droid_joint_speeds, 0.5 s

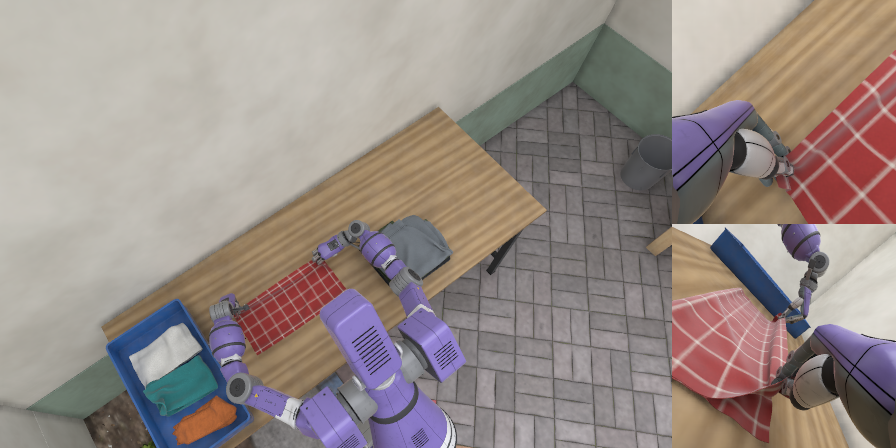R joints 72 24 -26 48 97 -75 -100, 616 -146 53, 26 39 -89, 3 91 41, 0, tips 14 58 117, 23 55 126, 5 60 128, -13 48 122. L joints 92 34 -69 56 72 -60 5, 641 235 49, -25 0 -97, -93 26 24, 0, tips 15 -48 124, 22 -54 127, 3 -46 125, -13 -47 122. Torso joints 426. Base. Camera -80 186 1983, 37 -22 -90, -60 -80 -5

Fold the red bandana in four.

[0.00, 0.00, 0.00, -0.01, 0.00, 0.00, -0.01, 1.00, 0.000, 0.000, 0.000, 0.000, 0.000, 0.000, 0.000, 0.000, 0.000, 0.000, 0.000, 0.000, 0.00, -0.01, 0.00, -0.01, 0.00, 0.00, 0.00, 1.00, 0.000, 0.000, 0.000, 0.000, 0.000, 0.000, 0.000, 0.000, 0.000, 0.000, 0.000, 0.000, 0.000, 0.000, 0.000, 0.000]
